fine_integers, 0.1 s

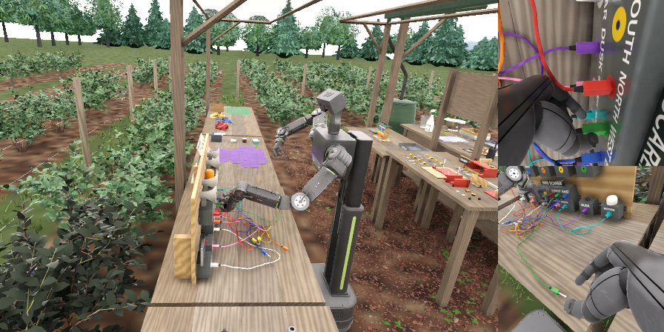R 276 -372 1020, -36 66 -66, 93 34 -17, 11, tips 13 22 104, 13 56 105, 6 36 63, -8 34 56, -18 33 50. L 674 157 914, 67 -70 -25, 18 -17 97, 12, tips 13 -22 104, 13 -56 105, 6 -36 62, -9 -33 55, -18 -33 50. Base. Camera 650 1736 1739, -7 -93 -35, -100 6 5
27550,-37218,102039,-14095,-18501,-4284,1141,1273,2234,10437,1292,5642,10545,562,3627,6267,-842,3365,5581,-1755,3264,5032,67390,15686,91357,17187,6962,5226,1159,1287,-2220,10441,1254,-5644,10521,564,-3635,6213,-856,-3341,5504,-1784,-3253,5018,0,0,0

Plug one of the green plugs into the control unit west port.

27503,-37172,102078,-14105,-18514,-4282,1129,1275,2241,10438,1289,5686,10543,559,3633,6282,-825,3370,5624,-1739,3266,4999,63281,17406,91720,17404,5784,5456,1139,1272,-2239,10440,1201,-5619,10521,560,-3639,6228,-859,-3340,5503,-1727,-3269,4960,10,-2,0
